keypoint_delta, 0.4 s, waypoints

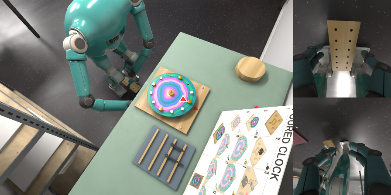R -249 1284 543, -18 89 42, -83 9 -55, 34, tips 0 -26 146, 12 25 147, -12 25 147. L -276 1449 825, -14 99 11, -66 -1 -75, 97, tips 0 58 145, 12 -56 147, -12 -56 147. Base. Camera 1594, -9 90 42, 100 10 0

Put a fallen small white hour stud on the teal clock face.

R500500500496500497504499502t500500500m500501500 L499531502505502492511500499t500500500i500500500m500500500 B500500500
